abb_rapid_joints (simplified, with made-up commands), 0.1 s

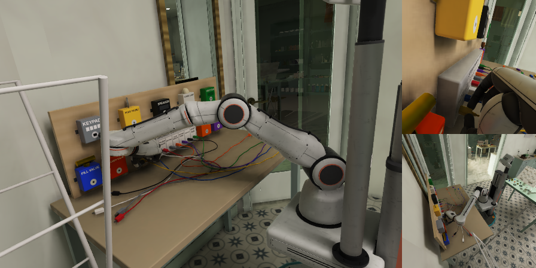R joints -36 47 60 -92 110 105, 751 219 49, 45 -24 -86, -1 -97 26, 0, tips 23 52 154, 25 83 157, 9 64 89, -15 61 80, -31 59 72. Torso joints 327. Base. Camera -161 821 485, 65 -70 -30, -75 -65 -10
MoveAbsJ [-35.9,46.8,59.8,-91.7,109.9,105.5], v10, fine, tool0;
g_MoveTo 0.4;
Set_thumb [22.8,51.7,153.6];
Set_index [25.4,83.2,156.7];
Set_middle [9.2,63.7,89.3];
Set_ring [-14.7,60.9,79.6];
Set_little [-31.4,59.2,72.3];
Set_torso [326.5];
Set_base [0.0,0.0,0.0];

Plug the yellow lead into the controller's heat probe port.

MoveAbsJ [-35.7,47.6,58.5,-91.8,109.7,104.8], v60, fine, tool0;
g_MoveTo 0.0;
Set_thumb [26.3,70.6,144.7];
Set_index [30.1,62.5,145.4];
Set_middle [9.2,63.7,89.4];
Set_ring [-14.3,61.4,79.3];
Set_little [-30.6,59.3,72.6];
